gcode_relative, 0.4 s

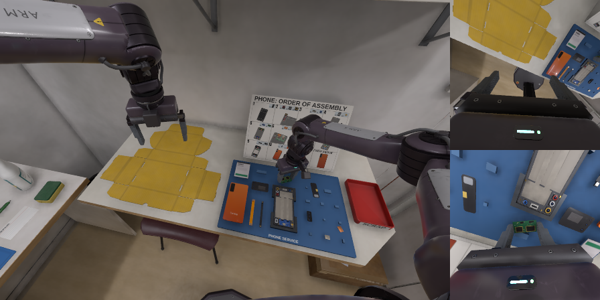R 543 -331 37, 0 0 -100, -12 99 0, 49. L 536 111 338, 0 0 -100, 0 -100 0, 110. Base. Camera 137 -12 703, 67 -9 -74, -13 -99 0

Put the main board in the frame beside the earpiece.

T1 G91 G1 X-5.8 Y-45.5 Z0.6 A0.0 B0.0 C0.0 S46.9
T2 G91 G1 X-0.2 Y-0.4 Z0.1
